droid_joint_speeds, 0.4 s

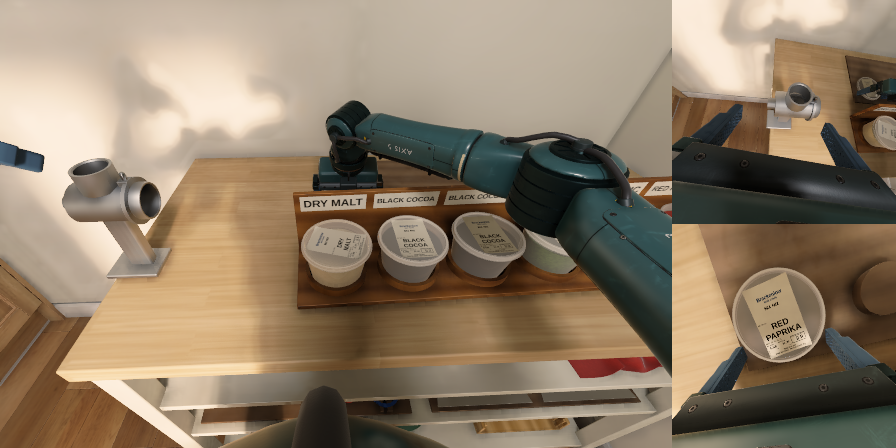R joints 88 7 -93 54 -102 77 51, 631 -46 854, 25 -2 -97, -4 -100 1, 110. L joints 28 73 16 124 -99 95 23, 419 381 1090, 70 -10 -71, -14 -99 0, 110. Torso joints 312. Base. Head -2 41. Camera 114 -3 1248, 75 -3 -66, -4 -100 0

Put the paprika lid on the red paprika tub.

[0.00, 0.00, 0.00, -0.01, 0.00, 0.00, -0.01, 0.05, 0.00, 0.00, 0.00, 0.00, 0.00, 0.00, 0.00, 0.00, 0.000, 0.000, 0.000, 0.000, 0.00, 0.00]
